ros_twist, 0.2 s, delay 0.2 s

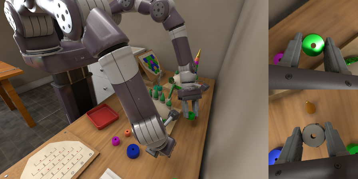R 531 -113 834, 5 47 -88, 100 -10 0, 42. L 581 118 836, 32 -34 -88, -71 -70 2, 41. Base. Camera 606 -400 1251, -48 71 -51, 84 54 -3

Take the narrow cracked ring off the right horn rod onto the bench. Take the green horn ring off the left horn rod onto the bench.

right_twist: {linear: {x: 0.001, y: 0.001, z: -0.066}, angular: {x: 0.00, y: 0.00, z: 0.00}}
right_gripper: {position: 0.032}
left_twist: {linear: {x: 0.001, y: 0.000, z: -0.072}, angular: {x: 0.00, y: 0.00, z: 0.00}}
left_gripper: {position: 0.031}
cmd_vel: {linear: {x: 0.000, y: 0.000}, angular: {z: 0.00}}
